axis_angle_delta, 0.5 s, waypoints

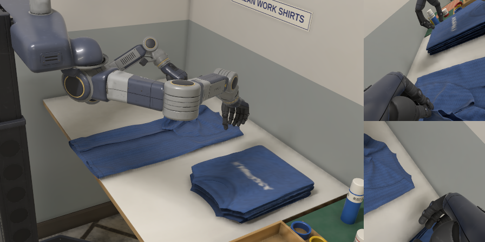R 587 -259 963, 0 0 -100, 91 42 0, 26, tips 15 27 124, 21 67 125, 4 67 125, -13 68 121, -28 70 110. L 576 63 932, 10 -17 -98, -48 85 -19, 0, tips 14 -46 125, 22 -51 126, 2 -48 126, -12 -46 122, -28 -49 110. Base. Camera -320 -1288 1692, 50 73 -47, 84 -53 7

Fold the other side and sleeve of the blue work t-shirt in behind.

right position: 0.0 0.0 0.0; gripper: 2.6; thumb: 0.0 0.0 0.0; index: 0.0 0.0 0.0; middle: 0.0 0.0 0.0; ring: 0.0 0.0 0.0; little: 0.0 0.0 0.0
left position: 1.6 -4.6 0.0; rotation: 0.84 0.50 0.21 3.7; gripper: 0.0; thumb: 0.7 -4.1 -2.3; index: -0.3 2.5 -1.2; middle: 0.4 1.1 -0.6; little: 0.0 0.0 0.0
base: 0.0 0.0 0.0
